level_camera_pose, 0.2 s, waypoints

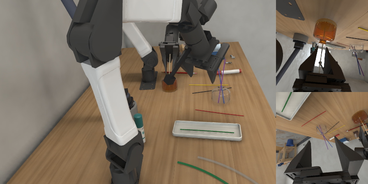R 159 327 685, 38 81 44, -70 -5 71, 75. L 82 399 920, -22 60 -77, 97 5 -24, 24. Camera 1276, -6 46 89, 99 13 0
R540582421538581544430495571075 L520600480478560423597505476024

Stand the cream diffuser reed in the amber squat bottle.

L521600481478561424597505477024
